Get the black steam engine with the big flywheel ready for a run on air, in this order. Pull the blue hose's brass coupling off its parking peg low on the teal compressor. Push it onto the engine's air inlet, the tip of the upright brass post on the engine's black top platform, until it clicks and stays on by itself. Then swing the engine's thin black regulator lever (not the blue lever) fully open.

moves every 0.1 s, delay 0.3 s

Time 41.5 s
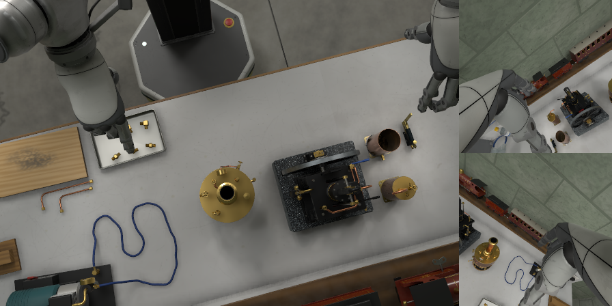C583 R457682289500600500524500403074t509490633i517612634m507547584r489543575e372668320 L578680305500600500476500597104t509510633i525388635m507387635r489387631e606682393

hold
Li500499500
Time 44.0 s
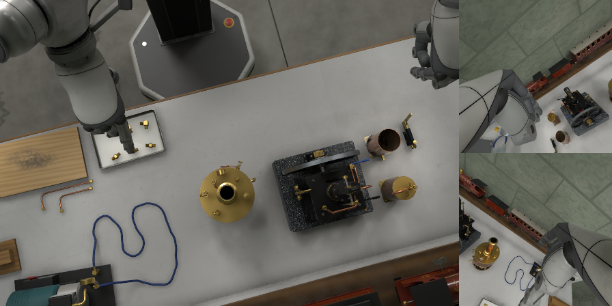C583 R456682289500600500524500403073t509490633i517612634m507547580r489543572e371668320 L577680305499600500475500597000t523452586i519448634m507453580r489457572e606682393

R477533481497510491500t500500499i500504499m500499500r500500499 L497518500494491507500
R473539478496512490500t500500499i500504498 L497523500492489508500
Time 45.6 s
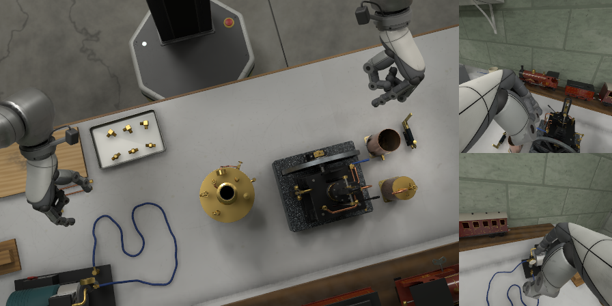C583 R418748250541585465452488413036t513514634i516584636m507547581r489543571e334701334 L573723302469577443418509556000t523452586i519448634m507453580r489457572e616699420

R487520489498507495500t500510499i501485498m500500498r500500499 L495512499496495504500e506524486
R488521489498507495500t500498500i500498500m500500499r500501500 L497512499496495504500e509549480
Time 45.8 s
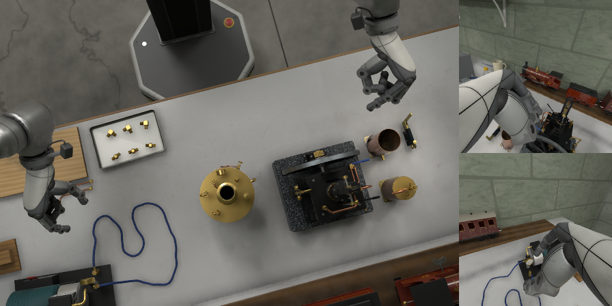C583 R413756245543581460444489418032t513517634i516583636m507547581r489543571e334704334 L572728301470571436413507549000t523452586i519448634m507453580r489457572e616702419

R485526486497508494500t500498500i500498500 L498512499496495505500e508584470
R482531483497510493500t500501500m500500501 L500512500496494505500e498617457
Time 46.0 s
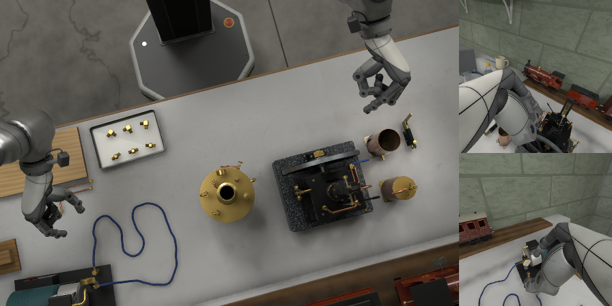C583 R410760243544578457440490421024t514522634i517577635m507547580r489543571e333706333 L571730301470568433411505545000t523452586i519448634m507453580r489457572e617705417

R480536481497511492500t501504500i500498500 L503512502496493505500e486618458
R479540479497512491500t501505500r500499500 L502510502497495503500e479586466
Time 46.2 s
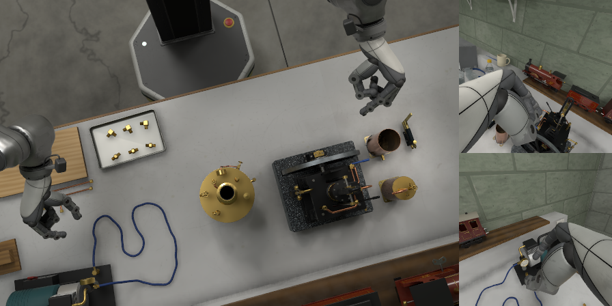C583 R407765239545576453435491424025t514520634i517576636m507547579r489544571e333709332 L570732300470565430410503543000t523452586i519448634m507453580r489457572e619720412

R480541479496512491500t501504501 L499506502498497501500e483548478
R484541481497510493500t500507499i500492498m500500499r500500499 Le491520488
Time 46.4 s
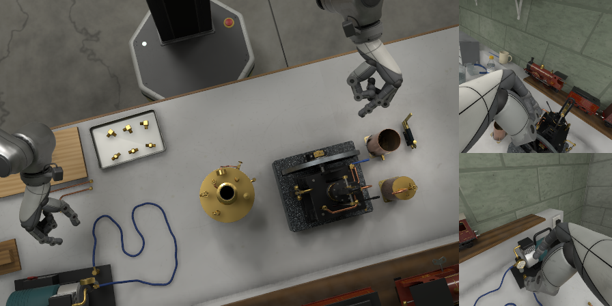C583 R403773235546572448429494430022t514523634i517575636m507547580r489544571e334713331 L571735300470562427408501538000t523452586i519448634m507453580r489457572e617745403

R491540484498507495500t501517496i502481495m500500497r500500497 L499499502500499500500
R500538486498504498500t500501500i499501500m500500501r500500501 L500499501
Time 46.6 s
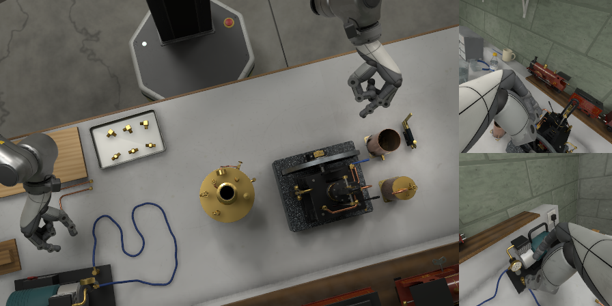C583 R399782230546568442423498436019t514525634i517575636m507547580r489543571e335718328 L572737300471560426407500536000t523452586i519448634m507453580r489457572e613757400

R505535488t499496501r500500501
R507529490500501500500m500500502e515519485
